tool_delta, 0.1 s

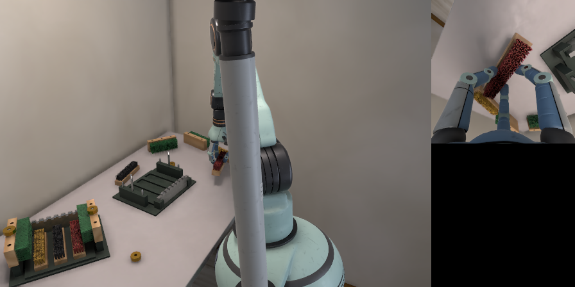R 27 619 1142, 1 100 1, -97 0 25, 37, tips 0 -20 150, 25 17 150, -24 17 150. Base. Camera 714, 1 44 90, 100 -2 0

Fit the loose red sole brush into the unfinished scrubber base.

R522527458500501484485t500514494i493491497m508491497 B500500500
